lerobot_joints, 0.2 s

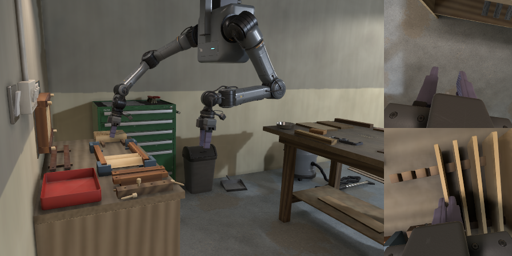R joints 59 48 -104 64 -34 -8 108, 524 -419 48, 25 0 -97, -2 -100 0, 5. L joints -39 1 6 128 -22 -82 16, 227 260 126, 11 3 -99, -4 -100 -4, 35. Torso joints 630. Base. Camera 819 1388 458, -42 -89 -20, -91 42 2
{"right_j1.pos": 58.9, "right_j2.pos": 47.6, "right_j3.pos": -103.8, "right_j4.pos": 64.4, "right_j5.pos": -34.2, "right_j6.pos": -8.1, "right_j7.pos": 107.6, "right_grip.pos": 5, "left_j1.pos": -39.4, "left_j2.pos": 0.6, "left_j3.pos": 6.1, "left_j4.pos": 128.4, "left_j5.pos": -22.0, "left_j6.pos": -82.5, "left_j7.pos": 15.7, "left_grip.pos": 37, "t1.pos": 630.1, "forward.pos": 0.0, "left.pos": 0.0, "turn_left.pos": 0.0}

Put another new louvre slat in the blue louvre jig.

{"right_j1.pos": 59.1, "right_j2.pos": 47.9, "right_j3.pos": -103.7, "right_j4.pos": 64.8, "right_j5.pos": -34.5, "right_j6.pos": -8.3, "right_j7.pos": 107.7, "right_grip.pos": 0, "left_j1.pos": -39.4, "left_j2.pos": 0.6, "left_j3.pos": 6.0, "left_j4.pos": 128.4, "left_j5.pos": -22.0, "left_j6.pos": -82.5, "left_j7.pos": 15.7, "left_grip.pos": 37, "t1.pos": 630.2, "forward.pos": 0.0, "left.pos": 0.1, "turn_left.pos": 0.0}
